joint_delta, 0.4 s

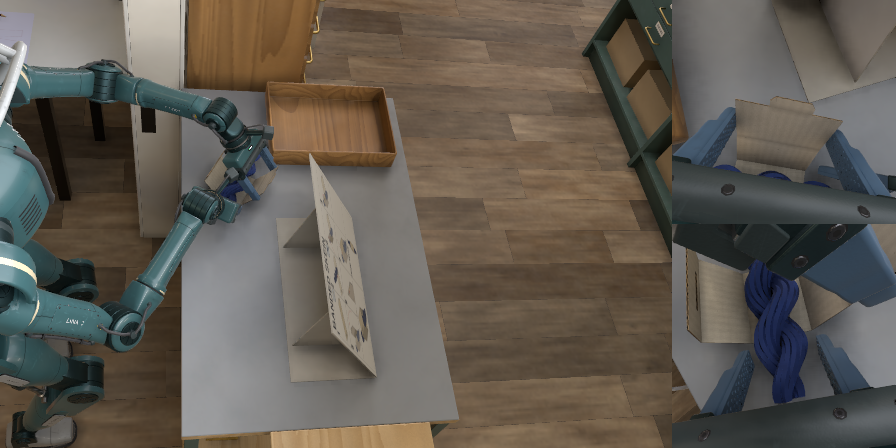R joints 39 0 -49 81 -148 68 -4, 526 110 21, 37 51 -78, 81 -58 1, 63. L joints 51 29 -48 84 -127 66 1, 621 129 74, 49 -35 -80, -59 -81 0, 89. Torso joints 370. Base. Camera 291 -816 1448, 29 48 -83, 95 -24 19

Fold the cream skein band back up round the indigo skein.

R480510504516497459494542 L500500500500500499500499 B500500500
